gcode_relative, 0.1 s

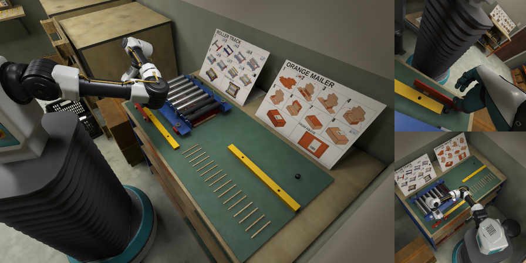R 321 -358 142, 0 0 -100, -42 91 0, 18, tips 15 31 124, 24 63 125, 6 64 126, -10 40 66, -21 39 60. Base. Camera -587 -571 757, 68 -6 -73, -16 -98 -6

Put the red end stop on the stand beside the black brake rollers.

G91 G1 X0.2 Y0.7 Z-14.2 A0.0 B0.0 C0.0 S18.0
